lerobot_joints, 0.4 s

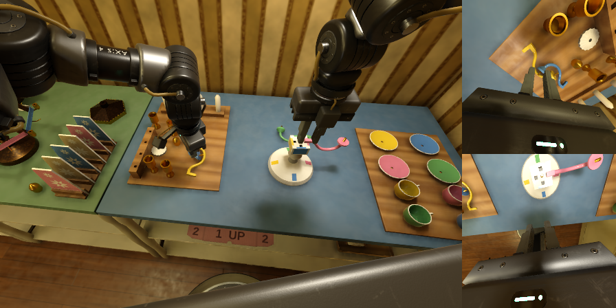R joints 127 35 -116 132 -68 20 13, 410 -236 1011, 0 0 -100, -17 -99 0, 22. L joints 101 1 -116 91 -67 4 113, 535 44 860, 13 6 -99, 91 39 14, 18. Torso joints 691. Base. Camera 122 -12 1378, 59 -9 -80, -16 -99 0
{"right_j1.pos": 127.2, "right_j2.pos": 35.3, "right_j3.pos": -115.5, "right_j4.pos": 131.8, "right_j5.pos": -68.1, "right_j6.pos": 20.2, "right_j7.pos": 13.3, "right_grip.pos": 20, "left_j1.pos": 101.3, "left_j2.pos": 0.5, "left_j3.pos": -116.4, "left_j4.pos": 90.8, "left_j5.pos": -66.9, "left_j6.pos": 3.6, "left_j7.pos": 112.9, "left_grip.pos": 17, "t1.pos": 691.3, "forward.pos": 0.0, "left.pos": 0.0, "turn_left.pos": 0.0}

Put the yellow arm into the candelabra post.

{"right_j1.pos": 127.2, "right_j2.pos": 35.2, "right_j3.pos": -115.5, "right_j4.pos": 131.7, "right_j5.pos": -68.1, "right_j6.pos": 20.3, "right_j7.pos": 13.4, "right_grip.pos": 20, "left_j1.pos": 100.4, "left_j2.pos": 1.4, "left_j3.pos": -116.2, "left_j4.pos": 89.6, "left_j5.pos": -65.9, "left_j6.pos": 4.8, "left_j7.pos": 111.1, "left_grip.pos": 16, "t1.pos": 691.2, "forward.pos": 0.0, "left.pos": 0.0, "turn_left.pos": 0.0}
